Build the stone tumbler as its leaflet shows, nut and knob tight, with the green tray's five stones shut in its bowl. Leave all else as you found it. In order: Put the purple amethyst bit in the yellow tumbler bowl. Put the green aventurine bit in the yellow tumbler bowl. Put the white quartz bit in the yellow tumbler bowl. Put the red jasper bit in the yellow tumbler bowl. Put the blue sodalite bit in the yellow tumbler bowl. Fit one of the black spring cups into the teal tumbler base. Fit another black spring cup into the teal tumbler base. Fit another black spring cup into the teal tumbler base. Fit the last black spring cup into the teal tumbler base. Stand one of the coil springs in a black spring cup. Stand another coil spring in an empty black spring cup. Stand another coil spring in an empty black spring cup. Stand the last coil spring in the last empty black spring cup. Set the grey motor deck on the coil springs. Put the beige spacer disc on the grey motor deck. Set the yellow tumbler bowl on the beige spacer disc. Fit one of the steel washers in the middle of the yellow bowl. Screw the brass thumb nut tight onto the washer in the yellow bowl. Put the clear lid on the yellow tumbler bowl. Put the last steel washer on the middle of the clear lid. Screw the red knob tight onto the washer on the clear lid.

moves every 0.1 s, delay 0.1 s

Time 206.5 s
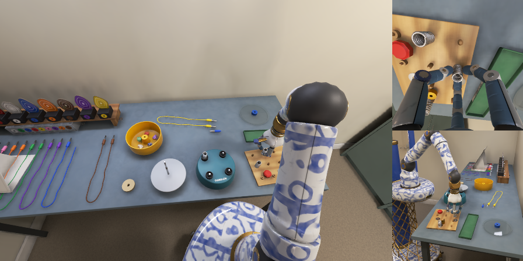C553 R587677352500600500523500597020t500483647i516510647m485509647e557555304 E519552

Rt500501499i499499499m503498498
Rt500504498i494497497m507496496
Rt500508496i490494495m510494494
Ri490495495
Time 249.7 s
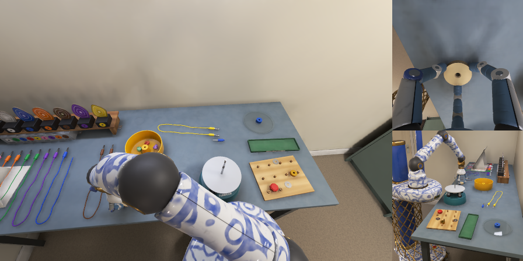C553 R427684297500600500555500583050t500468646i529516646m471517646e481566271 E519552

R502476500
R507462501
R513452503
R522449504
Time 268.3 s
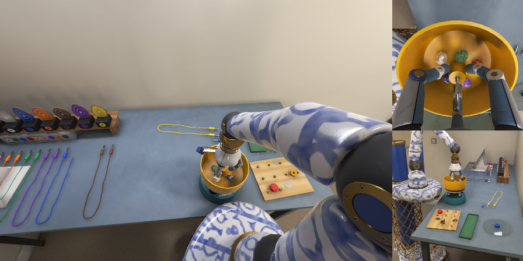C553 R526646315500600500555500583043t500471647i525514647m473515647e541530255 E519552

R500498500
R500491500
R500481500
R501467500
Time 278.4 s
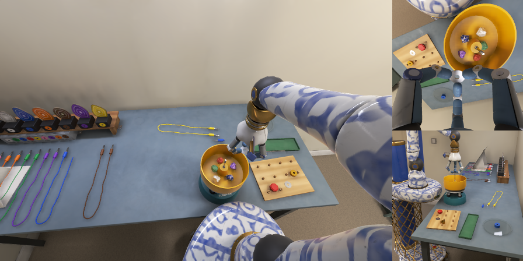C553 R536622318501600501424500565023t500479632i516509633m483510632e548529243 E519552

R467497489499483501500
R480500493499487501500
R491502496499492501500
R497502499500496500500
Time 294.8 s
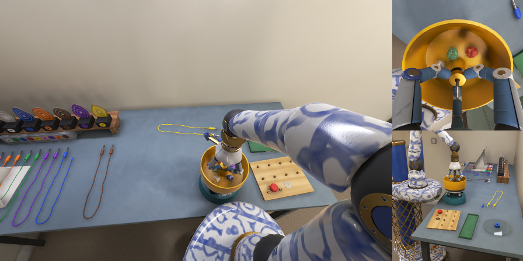C553 R526643315500600500599500513025t500479632i518509631m483509631e543529253 E519552

R500501499499557500500
R500501499500558500500
R499502499500558500500
R499502499500554500500t500504498i494498497m504497497
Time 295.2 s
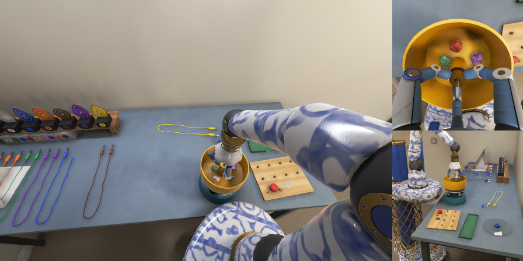C553 R526643314500600500576500435025t500479632i518509631m483509631e542529253 E519552

R499501499500534500500t500501499i498499499m502499499
R500501499500513500500t500499500i501500500m499500500
Rt500499500i501501500m499500500
Rt500498500i501501500m498501500
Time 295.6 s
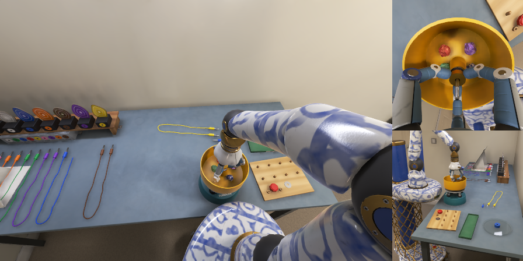C553 R526644314499600500544501410027t500478632i519509631m482509631e542529253 E519552

Rt500498500i502502500m498501500
Rt500496500i503502500m496502500
R500500500
Rt500498500
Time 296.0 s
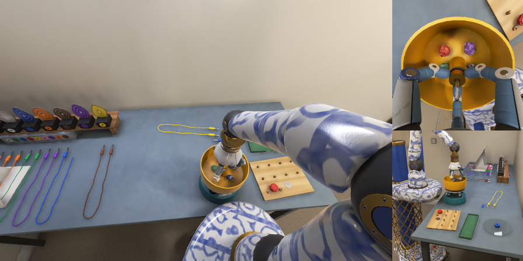C553 R526644314499600500544500410033t500474632i522511631m480511631e542529253 E519552

Rm498502501
Rt500500501i501501501
hold
Rm499501501
hold
Ri500501500
R500500500500497500500
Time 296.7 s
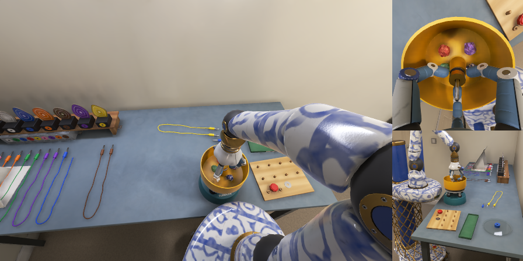C553 R526644314499600500544500410037t500473633i523513632m477513632e542529253 E519552

R500500500500477500500
R500500500500456500500
R500500500500445500500
R500500500500443500500
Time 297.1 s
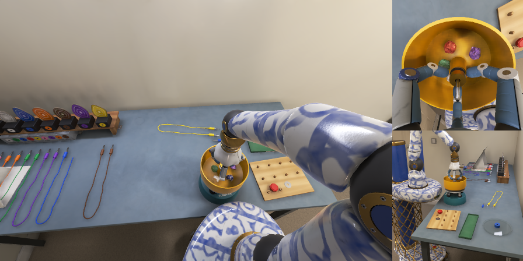C553 R526644314500600500583500445038t500473633i523514632m477513632e542529253 E519552

R500500500500443500500
R500500500500443500500
R500499500500443500500
R500499500500443500500
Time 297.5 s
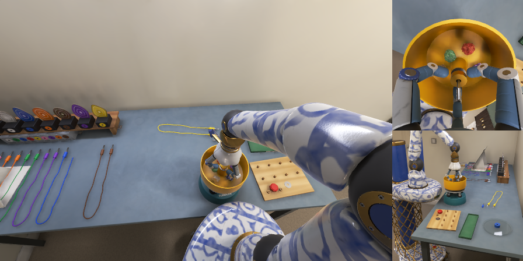C553 R526644314500600500597500525038t500473633i523514632m477513632e542529253 E519552

R500500500500443500500
R500500500500443501500
R500500500500443501500
R500500500500443500500
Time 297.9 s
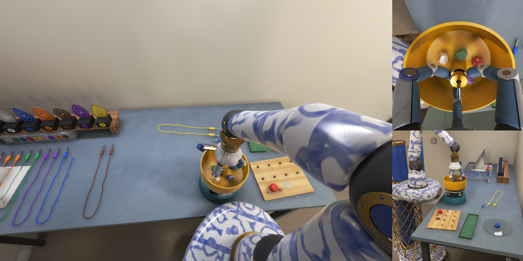C553 R526644314500600500546500589038t500473633i523514632m477513632e542529253 E519552

R500500500500443500500
R500500500500443500500
R501500500500443500500
R501500500500443500500
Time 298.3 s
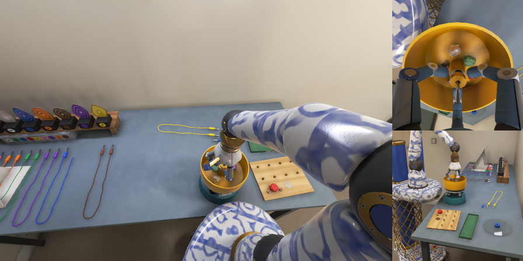C553 R526644314500600500465500594038t500473633i523514632m477513632e542529253 E519552

R500500500500443500500
R500500500500443500500
R500499500500443500500
R500499500500443500500
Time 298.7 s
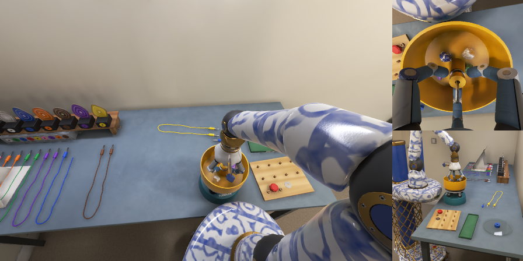C553 R526644314500600500407500536038t500473633i523514632m477513632e542529253 E519552

R500500500500443500500
R500500500500443500500
R500500500500443500500
R500500500500443500500
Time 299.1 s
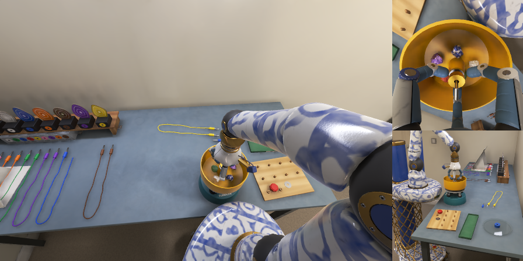C553 R526644314500600500411500455038t500473633i523514632m477513632e542529253 E519552

R500500500500443500500
R500500500500443500500
R500500500500443501500
R500500500500446501500
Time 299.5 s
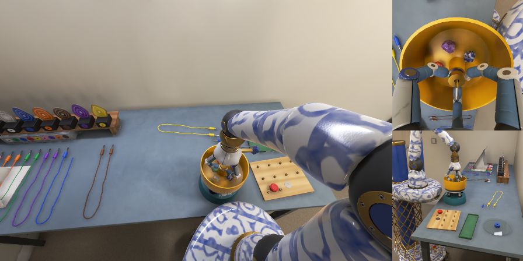C553 R526644314500600500474500404038t500473633i523514632m477513632e542529254 E519552

R500499500500466500500
hold
hold
hold
